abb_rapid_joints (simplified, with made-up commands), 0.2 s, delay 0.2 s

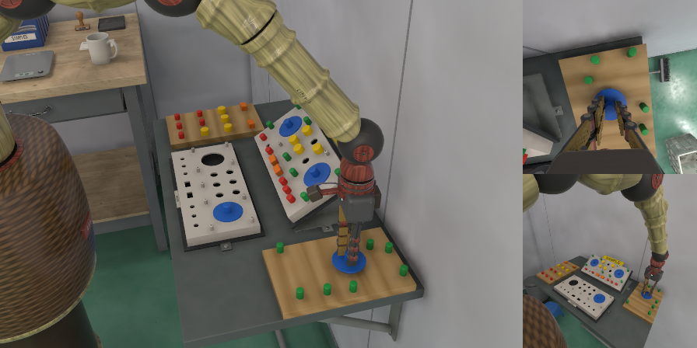R joints 4 57 24 60 0 39 -6, 742 -48 50, -1 0 -100, 4 -100 0, 22. Torso joints 430. Base. Camera 547 -825 848, 2 80 -60, 100 -6 -4
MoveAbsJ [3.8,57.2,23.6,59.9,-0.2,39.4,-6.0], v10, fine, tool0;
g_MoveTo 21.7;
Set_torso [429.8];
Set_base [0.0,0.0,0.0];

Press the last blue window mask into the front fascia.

g_MoveTo 0.0;
